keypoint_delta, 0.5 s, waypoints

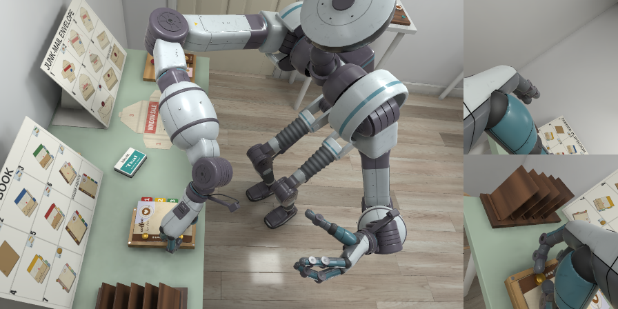R -15 941 357, -1 100 0, -75 -1 -66, 0, tips 14 44 133, 37 67 135, 9 55 90. L 303 740 295, -95 -8 30, 29 13 95, 119, tips 21 13 152, 30 -130 154, 6 -130 154. Base. Camera 1773, 12 81 58, 99 -15 0

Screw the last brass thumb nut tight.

R500501500503499503496499497t510500498i493499498m500500499 L500500500 B500500500
